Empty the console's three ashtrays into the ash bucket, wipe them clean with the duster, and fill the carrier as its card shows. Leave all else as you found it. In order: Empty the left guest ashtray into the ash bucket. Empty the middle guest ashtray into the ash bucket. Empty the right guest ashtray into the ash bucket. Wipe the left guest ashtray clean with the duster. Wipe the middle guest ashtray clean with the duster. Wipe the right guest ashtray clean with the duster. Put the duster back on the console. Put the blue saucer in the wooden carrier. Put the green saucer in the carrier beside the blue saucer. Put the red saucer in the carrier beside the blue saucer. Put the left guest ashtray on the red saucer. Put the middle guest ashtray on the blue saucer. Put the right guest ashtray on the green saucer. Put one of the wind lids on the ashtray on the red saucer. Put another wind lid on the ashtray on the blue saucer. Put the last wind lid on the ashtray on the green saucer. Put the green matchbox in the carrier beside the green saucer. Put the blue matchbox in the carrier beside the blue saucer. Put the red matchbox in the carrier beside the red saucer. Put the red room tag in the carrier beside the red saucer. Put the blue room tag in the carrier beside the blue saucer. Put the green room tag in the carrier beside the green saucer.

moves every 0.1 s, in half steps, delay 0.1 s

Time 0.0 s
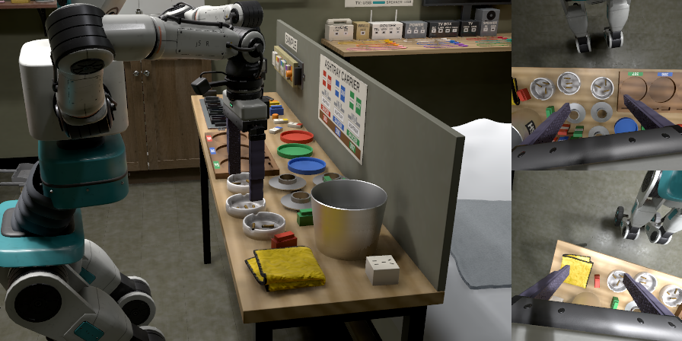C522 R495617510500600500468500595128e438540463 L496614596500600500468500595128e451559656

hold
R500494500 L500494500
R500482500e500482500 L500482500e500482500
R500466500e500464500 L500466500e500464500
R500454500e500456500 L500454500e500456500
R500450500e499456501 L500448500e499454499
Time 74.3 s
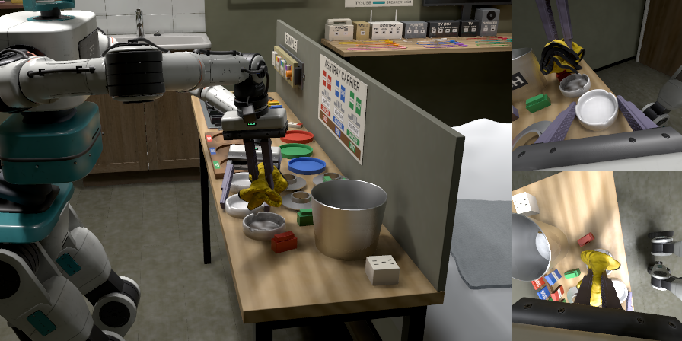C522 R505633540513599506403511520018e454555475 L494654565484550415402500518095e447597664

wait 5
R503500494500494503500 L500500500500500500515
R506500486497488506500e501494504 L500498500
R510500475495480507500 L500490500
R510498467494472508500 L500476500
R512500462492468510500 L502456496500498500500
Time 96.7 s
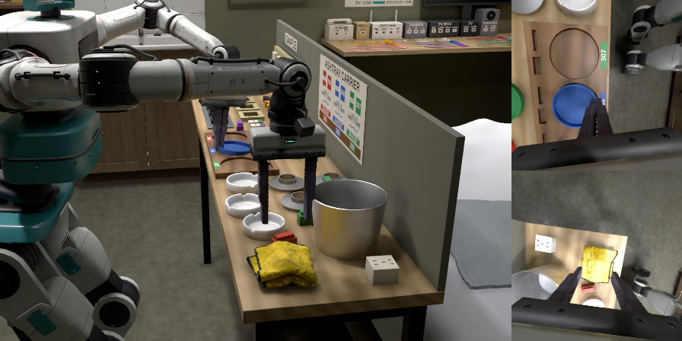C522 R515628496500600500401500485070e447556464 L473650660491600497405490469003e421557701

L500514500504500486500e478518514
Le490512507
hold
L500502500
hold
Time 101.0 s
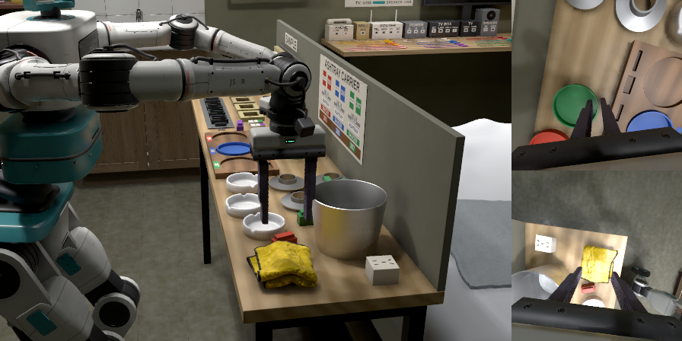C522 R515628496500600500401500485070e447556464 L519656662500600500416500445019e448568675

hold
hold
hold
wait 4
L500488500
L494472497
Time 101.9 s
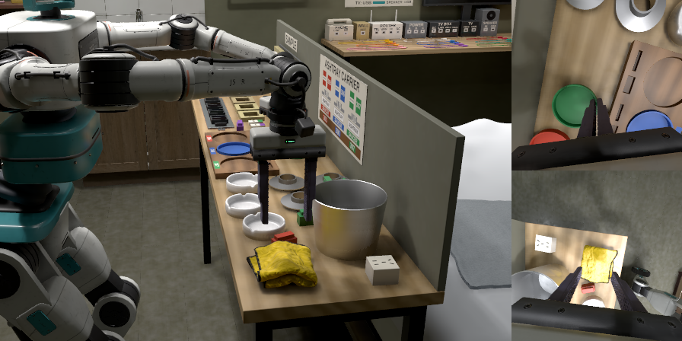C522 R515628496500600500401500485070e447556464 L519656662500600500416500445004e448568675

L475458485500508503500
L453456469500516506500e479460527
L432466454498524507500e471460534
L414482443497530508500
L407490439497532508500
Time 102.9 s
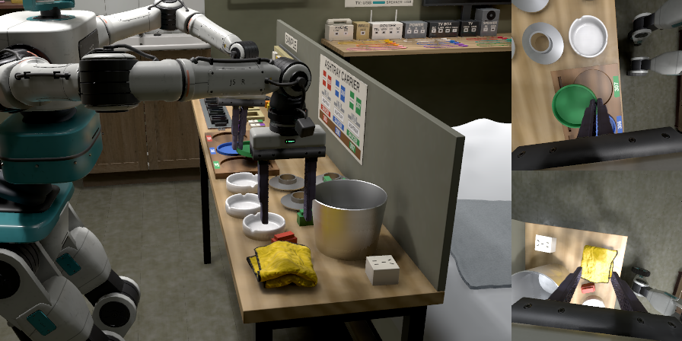C522 R515629496500600500401500485070e447556464 L485644639491600500402491484004e437556688

L466508477498510504500e501500499
L488516492e503512500
L499518499e503512500
L501514499e503504497
hold
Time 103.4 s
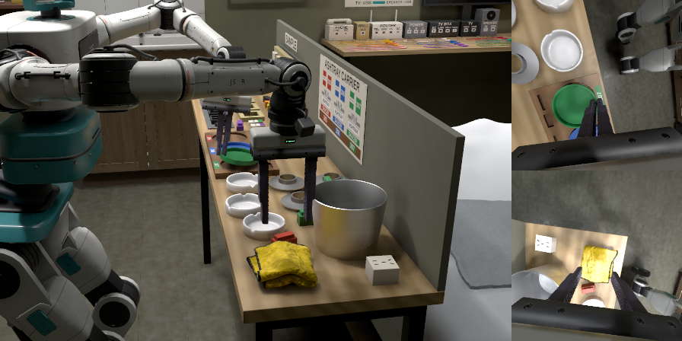C522 R515628496500600500401500485070e447555464 L477646634488599499401488494004e437556688

hold
hold
hold
hold
L500506503
L500512503
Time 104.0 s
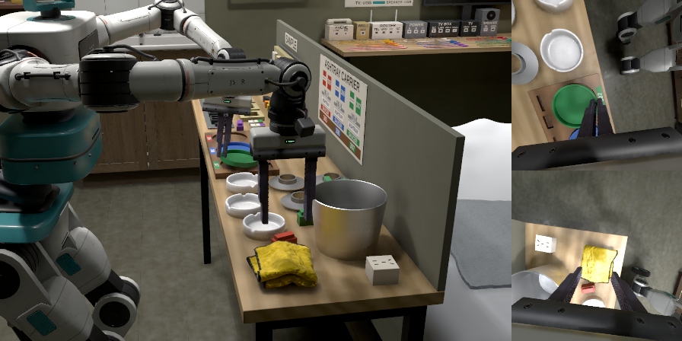C522 R515628496500600500401500485070e447556464 L477647633488599500401488494004e438556687

L500512503
L501510501
L503506500
L503504500
L503508500502500493500
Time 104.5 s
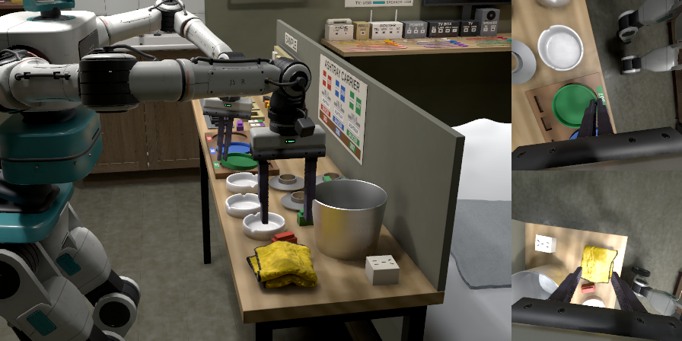C522 R515628496500600500401500485070e447556464 L477649634488599500401488494004e438557687

L500512500501500486500
L500514500499500484500
L500512500499500487500
L499508501500500492500
hold
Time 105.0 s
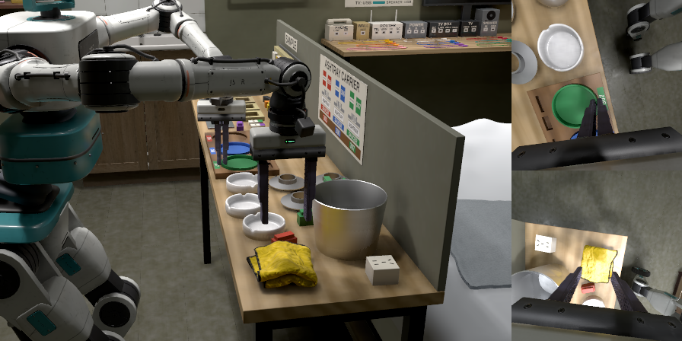C522 R515628496500600500401500485070e447556464 L477652634500600500400500494004e436558690

hold
L500502500501500501510
L500502500500500500509
hold
hold
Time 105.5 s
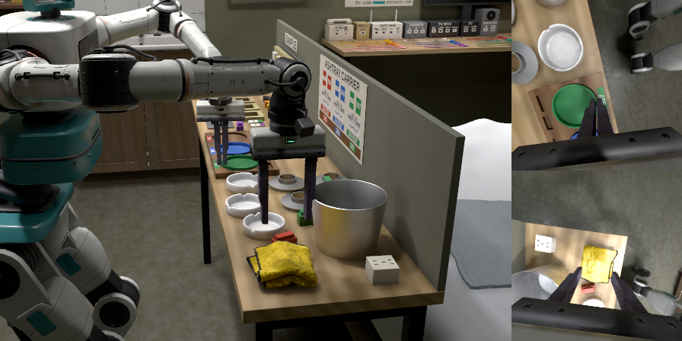C522 R515629496500600500401500485070e447556464 L477652634500600500400500494004e435557690

hold
hold
hold
L497492500
L497478503
L497454511
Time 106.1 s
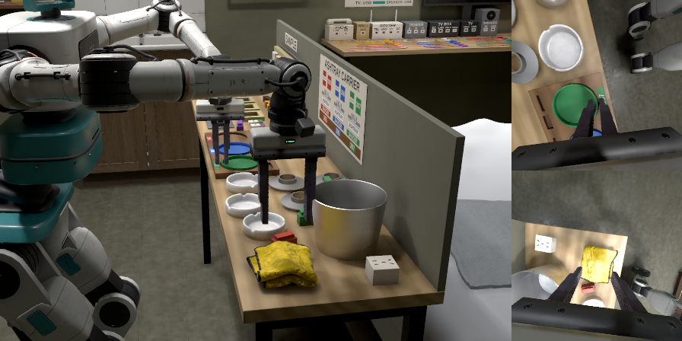C522 R515629496500600500401500485070e447556464 L477651634500600500400500494013e435557690

L492438524
L483438547
L477448570
L475458574e433490542
L478468565
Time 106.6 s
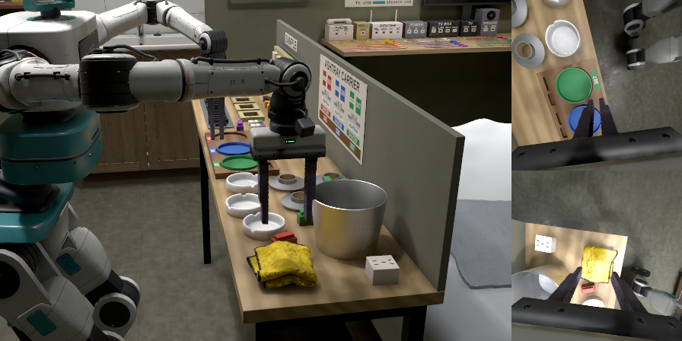C522 R515628496500600500401500485070e447556464 L473636646501600500400501494013e424553699

L485484546
L492498526
L495502512
L498502504501500501500
hold
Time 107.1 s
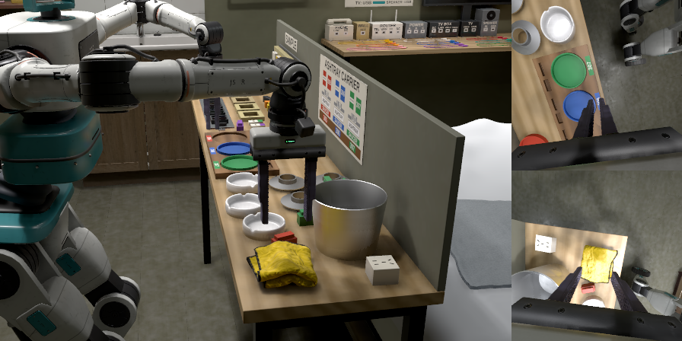C522 R515628496500600500401500485070e447556464 L469633655500600500400500494013e414554704

hold
hold
B500500493
B500500479
R500500497 L500500497 B500500464
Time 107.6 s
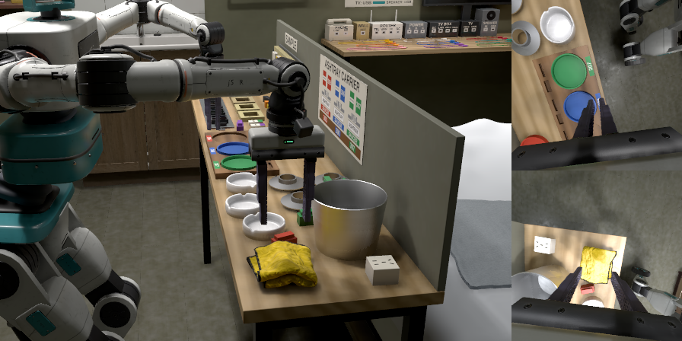C522 R514628494500600500401500487070e446556464 L471634654500600500400500496013e415554704

L502500496 B500500452
R500500497 B500500442
R499500499 B500500435
B500500430
B500500429
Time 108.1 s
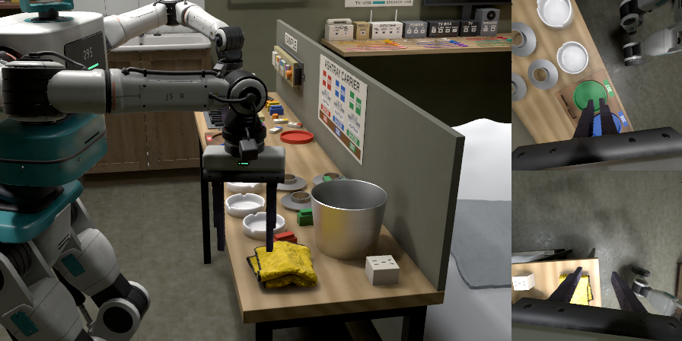C522 R493628465500600500400500508070e423556452 L485634631500600500401500517013e439553693

B500500431
R500500500 B500500436
B500500444
B500500454
R501500501 B500500467
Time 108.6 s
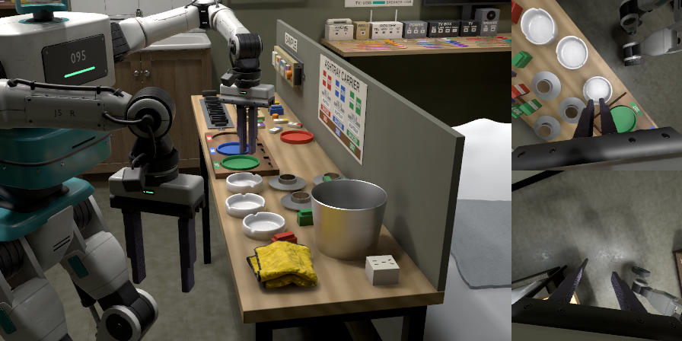C522 R463628439500600500405500532070e391556443 L496634602500600500408500540013e467553672

B500500481
R503500503
L500500503
hold
R500500500
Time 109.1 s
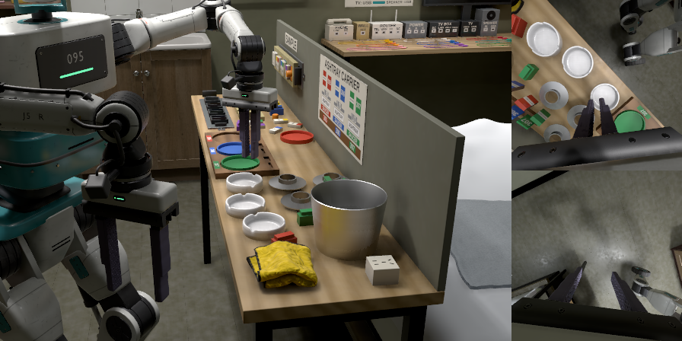C522 R457628435500600500407500536070e382556442 L497634596500600500410500544013e473553666

hold
hold
L502502511500496500506
L506502527500492500500
L513504550500486500500
L519506572500480500500
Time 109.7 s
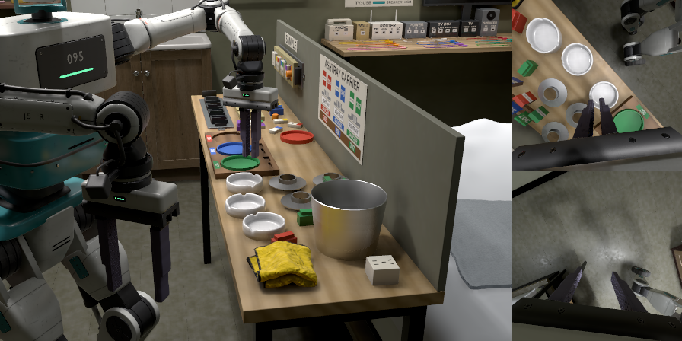C522 R457629435500600500407500536070e382556442 L498634599500600500409500542017e472554669

L522508590500474500500
L525510599500470500500
L526510603500468500500
L526508603503468500500
L526508603503468500500
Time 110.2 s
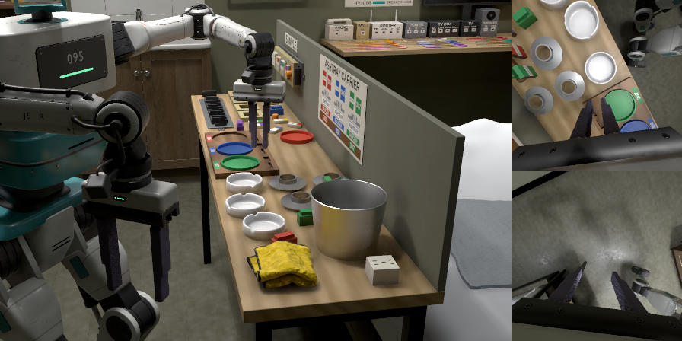C522 R457629435500600500407500536070e382556442 L504636623500600499402500518019e458563684

L525510602501470499500
L526510603501468499500
L526508603501468501500
L526508603501468501500
L526510603501468499500
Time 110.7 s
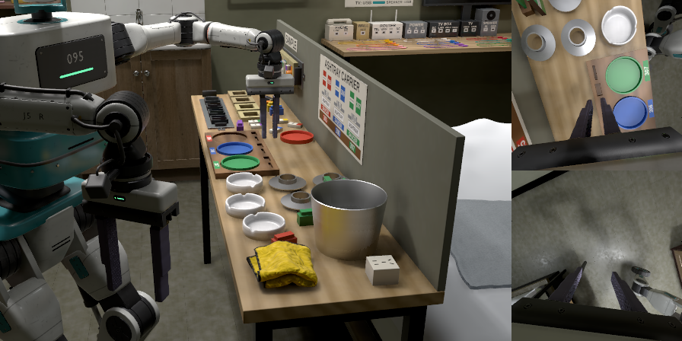C522 R457629435500600500407500536070e382556442 L511638652500600499401499487019e447569691

L527508602501470499500e483512505
L526508600501470499500e494510500
L526508600501468499500
L526512600501470499500
L524522589503476500500
